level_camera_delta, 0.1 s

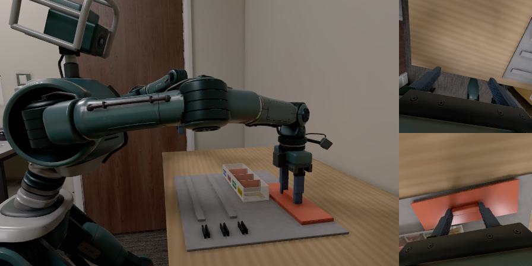R 233 277 666, 0 100 -1, 18 -1 -98, 59. L -84 159 1082, 0 100 0, 16 0 -99, 110. Base. Camera 305, 0 16 99, 100 2 0

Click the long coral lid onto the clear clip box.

R500488500500500500490 L500500500 B500500500
